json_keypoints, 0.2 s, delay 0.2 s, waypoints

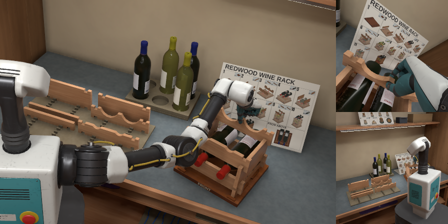R 488 -740 206, 3 -2 -100, 76 -65 4, 2, tips 15 34 124, 16 58 125, 7 44 65, -10 40 58, -21 39 55. Base. Camera -850 -251 1262, 79 -11 -61, -7 -99 10
{"arm": {"points": [483.9, -737.0, 326.3, 479.6, -732.7, 206.0, 496.1, -746.8, 206.8], "thumb": [15.0, 34.4, 124.2], "index": [15.7, 58.5, 125.4], "middle": [6.9, 43.8, 65.0], "ring": [-9.6, 40.4, 58.1], "little": [-20.7, 38.5, 55.0]}, "base": [0.0, 0.0, 0.000]}

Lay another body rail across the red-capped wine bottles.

{"arm": {"points": [483.8, -737.8, 323.6, 480.2, -734.0, 203.3, 495.5, -747.1, 204.1], "thumb": [15.0, 33.3, 124.2], "index": [15.7, 57.4, 125.4], "middle": [6.8, 43.7, 64.9], "ring": [-9.8, 40.8, 57.9], "little": [-20.1, 38.5, 55.4]}, "base": [0.0, 0.1, 0.000]}
